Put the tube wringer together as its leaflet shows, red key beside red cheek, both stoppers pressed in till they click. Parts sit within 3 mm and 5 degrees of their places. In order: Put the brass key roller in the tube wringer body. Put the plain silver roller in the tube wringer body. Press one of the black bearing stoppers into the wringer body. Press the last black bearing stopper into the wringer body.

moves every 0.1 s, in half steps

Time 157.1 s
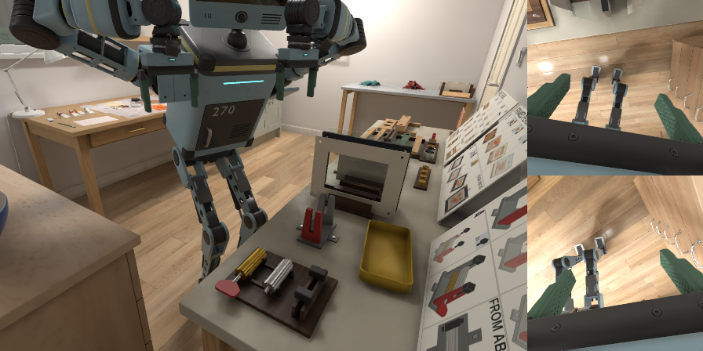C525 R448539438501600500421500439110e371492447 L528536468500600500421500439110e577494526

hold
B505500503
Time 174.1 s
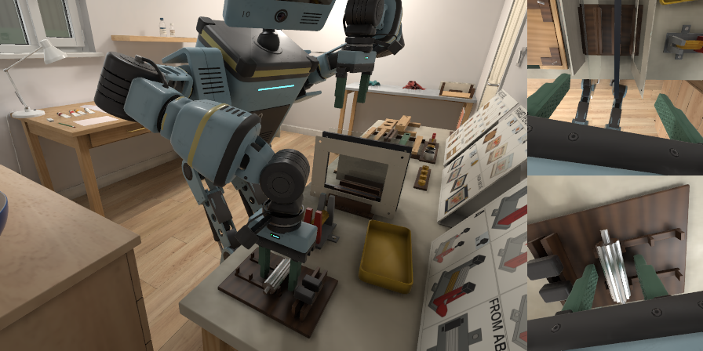C525 R514601357500600500415500552048e447519384 L562536449500600500430500429110e603494513

hold
R500498500500500500460
R500500500500500500460
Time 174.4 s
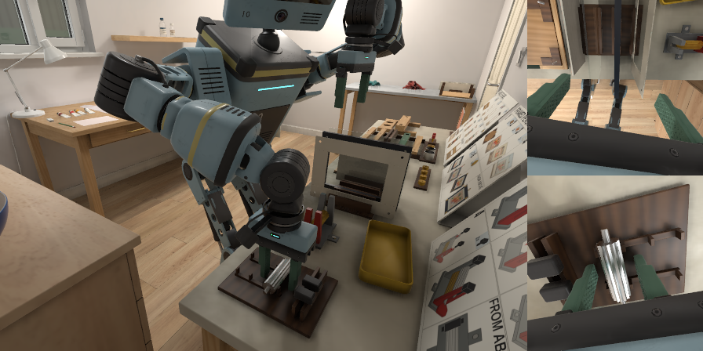C525 R514600357500600500415500552044e447519384 L562536449500600500430500429110e603494513

R500500500500500500460
R500500500500500500470
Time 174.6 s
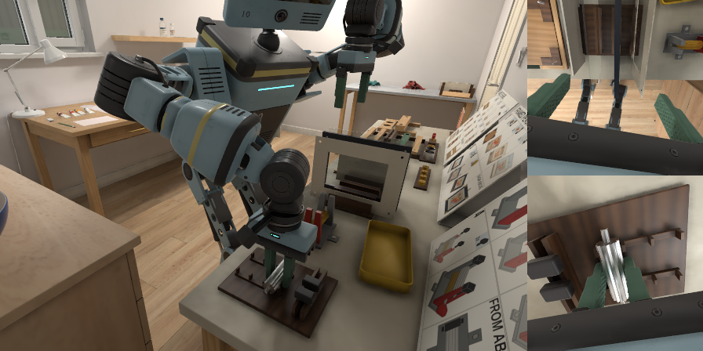C525 R514600357500600500415500552023e447519384 L562536449500600500430500429110e603494513

hold
hold
R500490500
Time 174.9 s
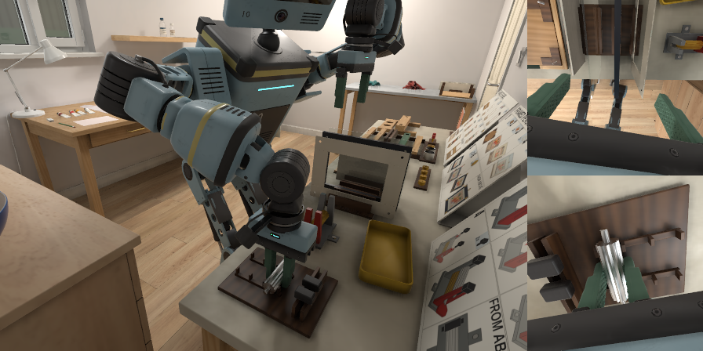C525 R514601357500600500415500552023e447519384 L562536449500600500430500429110e603494513

R500472500
R501450502
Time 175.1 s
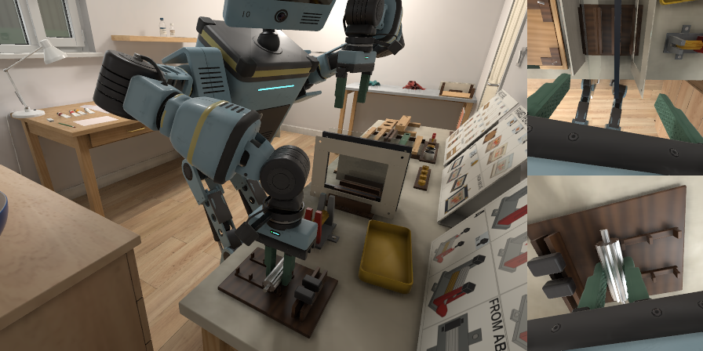C525 R514598357500600500415500552023e446518384 L562536449500600500430500429110e603494513

R505430506
R513420519
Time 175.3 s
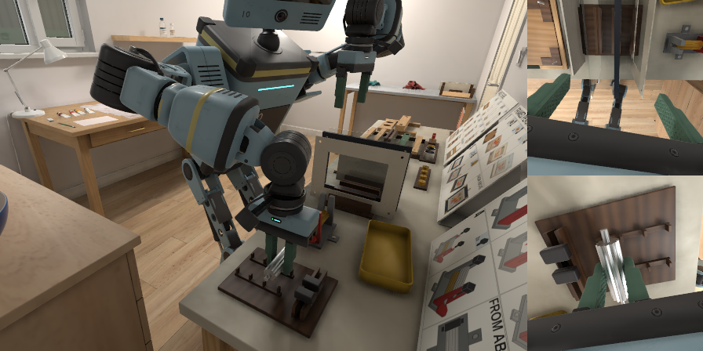C525 R514591357500600500415500552023e445515385 L562536449500600500430500429110e603494513

R525422537e503472505
R537438557500500500500
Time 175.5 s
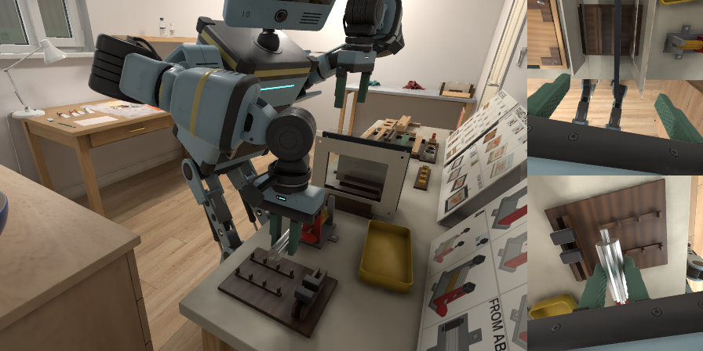C525 R517582361500600500415501552023e445512385 L562536449500600500430500429110e603494513

R545462572
R549482581499500498500
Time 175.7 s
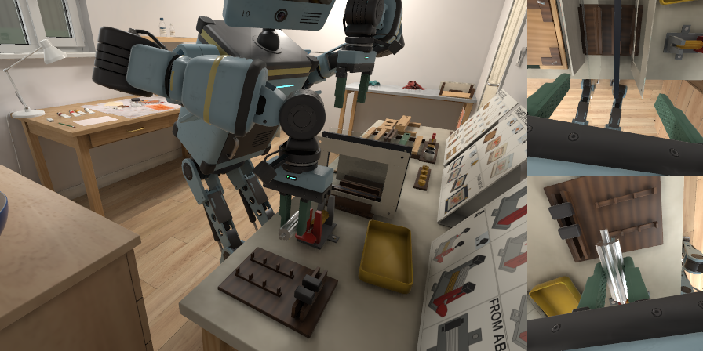C525 R521578369500600499415501552023e447509386 L562536449500600500430500429110e603494513

R552492586
R552498586e543488502
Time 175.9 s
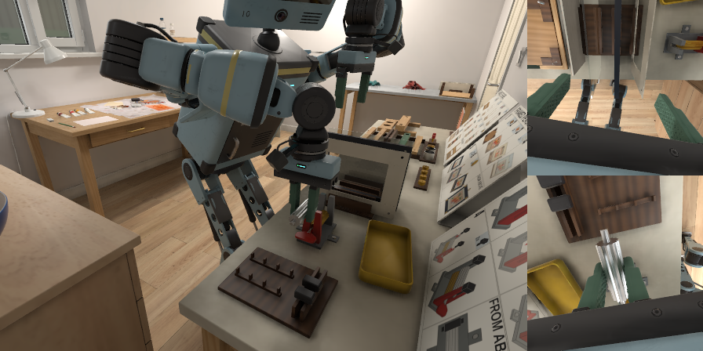C525 R527577378502600499415502552023e451506386 L562536449500600500430500429110e603494513

R554500585501500498500e549492502
R549502579
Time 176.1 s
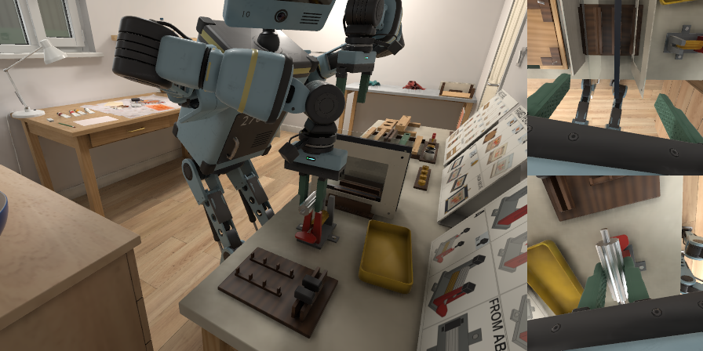C525 R531577385502600498415502552023e456506387 L562536449500600500430500429110e603494513

R544502569
R532508553
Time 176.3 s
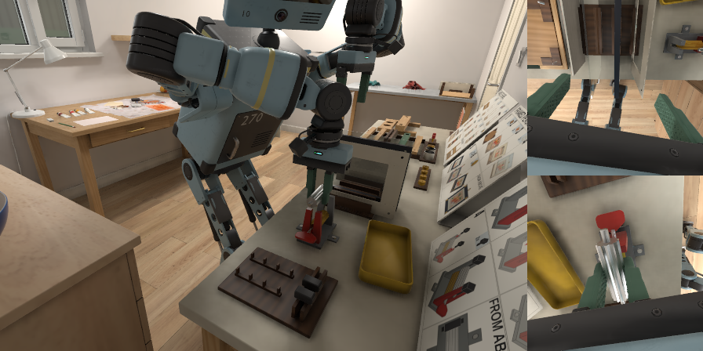C525 R536577393502600498415503552023e462504387 L562536449500600500430500429110e603494513

R519516533
R510516515
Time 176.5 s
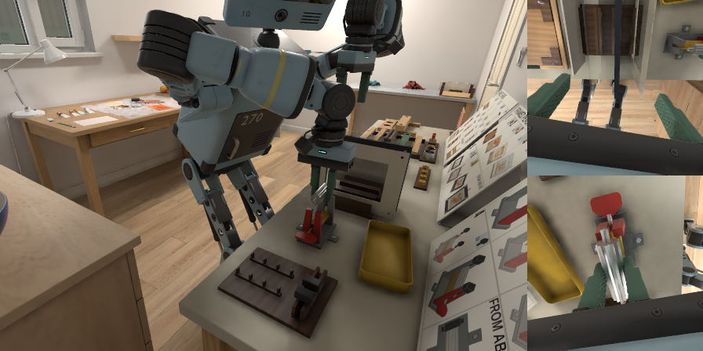C525 R540579399502600498415503552023e465504388 L562536449500600500430500429110e603494513

R503508505
hold
